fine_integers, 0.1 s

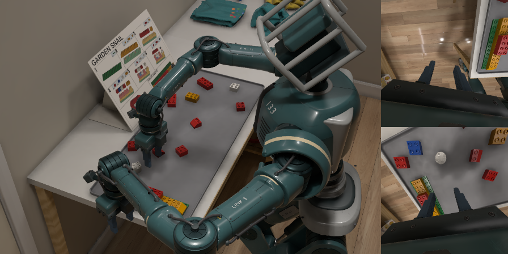R 468 28 104, 0 0 -100, -29 -96 0, 46. L 461 317 141, 0 1 -100, -45 -89 -1, 46. Base. Camera 73 1073 1188, 19 -73 -65, -97 -25 -1
46760,2822,10449,31046,-4558,18,4559,46105,31655,14115,-30456,7325,-4,4578,0,0,0

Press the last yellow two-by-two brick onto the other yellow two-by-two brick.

48094,-3547,9949,30810,-5767,-110,4559,46129,31645,14098,-30449,7321,1,4578,3,1,0
